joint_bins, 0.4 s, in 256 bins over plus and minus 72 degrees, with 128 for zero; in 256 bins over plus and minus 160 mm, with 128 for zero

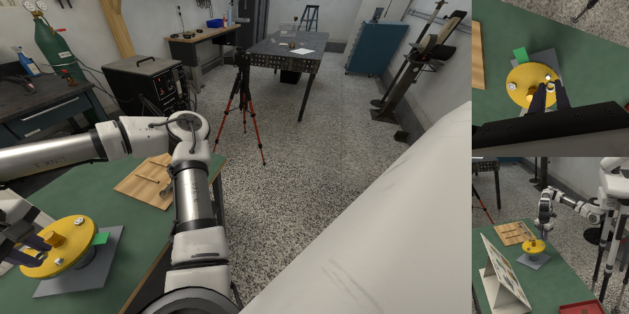R joints 31 101 -73 120 -72 99 -148, 580 206 179, 0 0 -100, -87 50 0, 18. Torso joints 678. Base. Camera 237 -49 575, 59 -43 -68, -59 -81 0

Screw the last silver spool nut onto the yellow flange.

128 126 127 128 126 129 119 29 128 128 128 128
